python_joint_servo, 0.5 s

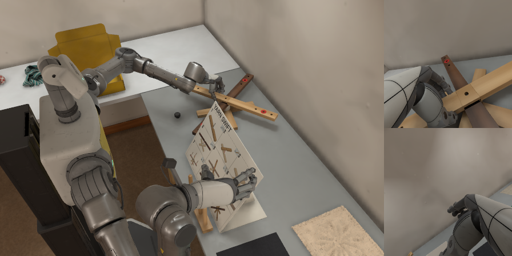R joints 12 62 55 130 -95 91 -93, 422 -369 456, 53 73 -43, 81 -59 0, 104, tips 9 -10 133, 25 112 135, 7 113 135, -11 113 131. L joints 46 66 -59 107 33 -72 100, 701 370 83, 15 -13 -98, -80 -59 -4, 34, tips 14 -24 134, 25 -73 135, 6 -74 135, -11 -74 131. Torso joints 690. Base. Camera 193 -866 1125, 20 70 -69, 94 -33 -6
right.servo_j([0.213, 1.085, 0.961, 2.261, -1.663, 1.595, -1.625])
right.gripper.move(0.104)
right.move_thumb(0.009, -0.010, 0.133)
right.move_index(0.025, 0.112, 0.135)
right.move_middle(0.007, 0.113, 0.135)
right.move_ring(-0.011, 0.113, 0.131)
left.servo_j([0.808, 1.144, -1.023, 1.874, 0.568, -1.253, 1.739])
left.gripper.move(0.034)
left.move_thumb(0.014, -0.024, 0.134)
left.move_index(0.025, -0.073, 0.135)
left.move_middle(0.006, -0.074, 0.135)
left.move_ring(-0.011, -0.074, 0.131)
torso.move(0.690)
base.move(0.000, 0.000, 0.000)

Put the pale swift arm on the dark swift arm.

right.servo_j([0.212, 1.084, 0.962, 2.261, -1.663, 1.595, -1.626])
left.servo_j([0.799, 1.138, -1.024, 1.867, 0.556, -1.244, 1.745])
left.gripper.move(0.019)
left.move_thumb(0.018, -0.067, 0.117)
left.move_index(0.022, -0.050, 0.127)
left.move_middle(0.006, -0.062, 0.131)
left.move_ring(-0.011, -0.069, 0.130)
